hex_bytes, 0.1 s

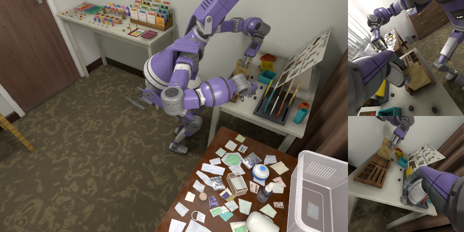R 348 718 781, 13 98 12, 71 -18 68, 25, tips 15 27 124, 23 67 125, 6 67 125, -10 40 66. L 421 726 1091, -9 99 -7, 51 11 85, 9, tips 16 -35 124, 23 -58 126, 7 -59 125, -10 -43 56. Base. Camera 1590, -2 74 68, 100 3 0

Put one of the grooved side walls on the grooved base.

800800800800800800BC7800800800800800800800800800800800800800800800800800800CDE80081F8008047E38018007DE800800807820800800800
